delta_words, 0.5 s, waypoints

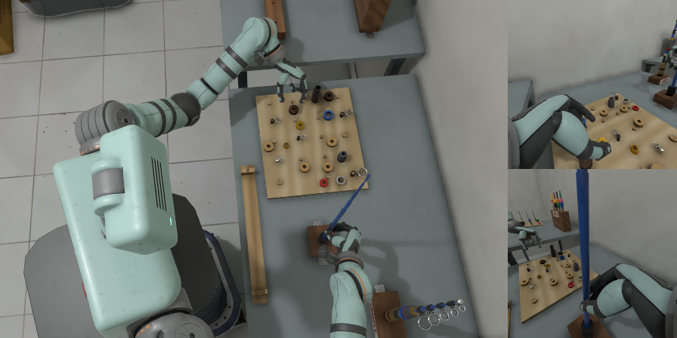R 184 1141 259, -47 73 49, 79 10 61, 5, tips 12 30 105, 18 48 106, 3 47 106. L 101 1181 640, -3 74 -67, -100 -1 4, 26, tips 13 -13 104, 13 -66 106, 5 -37 62. Base. Camera 1305, 0 94 34, 100 0 0

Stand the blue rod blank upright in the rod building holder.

R right 2 down 7 away 1 close 5t502506498i499496499m500499500 L right 0 tipaway 0 open 1t500500500i501500499m500500500 B500500500
